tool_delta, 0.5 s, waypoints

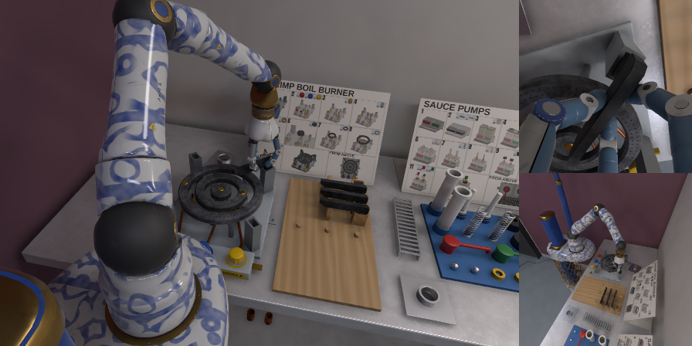R 31 566 759, -1 100 -2, 55 -1 -83, 21, tips 0 -7 146, 19 15 147, -19 15 147. Base. Camera 701, 4 62 78, 100 -6 0

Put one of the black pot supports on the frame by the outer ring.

R500499515500500500485t500521487i496483495m506483494 B500500500
